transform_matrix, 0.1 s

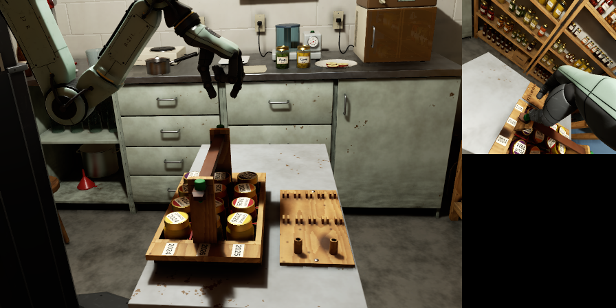R 496 199 274, 0 0 -100, 95 32 0, 18, tips 20 30 149, 20 82 150, 8 53 89, -14 48 80. Base. Camera 952 -715 531, -40 83 -38, 91 42 -5
matrix: -0.317 0.948 -0.002 0.496 0.948 0.317 -0.001 0.199 0.000 -0.002 -1.000 0.274; gripper: 0.018; thumb: 0.020 0.030 0.149; index: 0.020 0.082 0.150; middle: 0.008 0.053 0.089; ring: -0.014 0.048 0.080
base: 0.000 0.000 0.000

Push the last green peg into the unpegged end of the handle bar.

matrix: -0.318 0.948 -0.007 0.481 0.948 0.318 -0.002 0.210 0.000 -0.007 -1.000 0.294; gripper: 0.022; thumb: 0.019 0.029 0.149; index: 0.019 0.084 0.150
